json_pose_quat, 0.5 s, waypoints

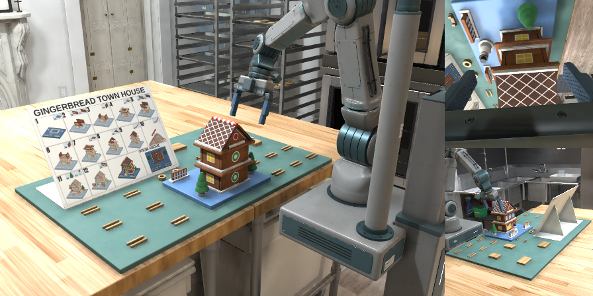R 411 86 1118, -1 38 -93, -100 -2 0, 110. Base. Camera -483 1089 1547, 66 -66 -37, -71 -71 0
{"arm": {"position": [0.411, 0.086, 1.118], "rotation": [0.133, -0.701, 0.687, 0.138], "gripper": 0.110}, "base": [0.000, 0.000, 0.000]}

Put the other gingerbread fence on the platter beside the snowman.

{"arm": {"position": [0.411, 0.044, 1.158], "rotation": [0.133, -0.702, 0.686, 0.137]}, "base": [0.000, 0.000, 0.001]}
